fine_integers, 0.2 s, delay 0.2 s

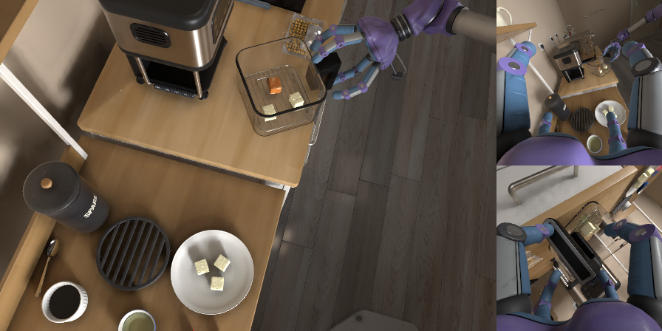R 484 -754 92, 75 44 -49, 42 25 87, 130, tips 0 -75 179, 74 0 179, 0 74 179, -74 0 179. L 735 -11 409, 0 -99 -13, -90 -6 42, 195, tips 0 110 179, 110 0 179, 0 -110 179, -110 0 179. Camera 577 -120 965, 5 -35 -93, -98 -21 2
48352,-75392,9216,11676,20368,11969,12978,0,-7513,17863,7419,-3,17884,5,7425,17882,-7422,0,17883,73542,-1135,40918,15032,-9504,8311,19540,0,10979,17881,10987,6,17877,4,-10986,17877,-10986,-1,17877

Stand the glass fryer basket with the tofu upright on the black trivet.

48477,-75318,9144,11640,20329,12020,10943,0,-7008,17862,6919,-3,17884,5,6925,17882,-6922,0,17883,73570,-1092,40893,15036,-9497,8312,19540,0,10979,17881,10987,6,17877,4,-10987,17877,-10987,-2,17877
